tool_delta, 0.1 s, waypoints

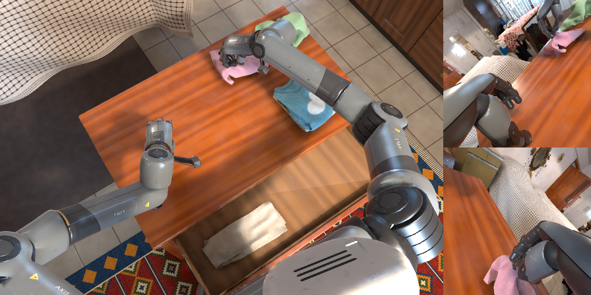R 19 973 656, -12 99 6, -92 -13 37, 0, tips 17 49 118, 24 56 124, 6 56 124, -13 52 121. L -160 949 384, -2 99 15, 18 15 -97, 50, tips 17 -14 123, 27 -79 125, 6 -80 125, -16 -80 121. Base. Camera 1834, -1 93 36, 100 1 0

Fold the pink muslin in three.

R512501489501500501500t503517491i499484493m500493496r500501500 L500500500499500499499t500500500i500500500m500500500r500501500 B500500500
